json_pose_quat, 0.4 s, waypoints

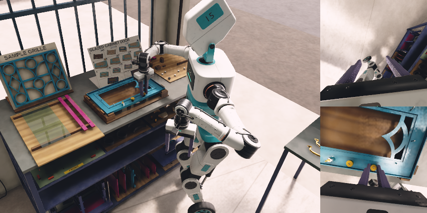R 396 -189 79, 0 -1 -100, -81 -59 0, 24. L 261 419 169, 0 0 -100, 94 -35 0, 95. Base. Camera 465 1295 1123, -10 -78 -61, -100 9 4
{"right": {"position": [0.396, -0.189, 0.079], "rotation": [0.002, 0.892, -0.452, 0.002], "gripper": 0.024}, "left": {"position": [0.261, 0.419, 0.169], "rotation": [0.001, -0.821, -0.571, 0.000], "gripper": 0.095}, "base": [0.000, 0.000, 0.000]}

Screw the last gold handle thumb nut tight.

{"right": {"position": [0.395, -0.188, 0.079], "rotation": [0.003, 0.832, -0.554, 0.001], "gripper": 0.018}, "left": {"position": [0.260, 0.419, 0.169]}}
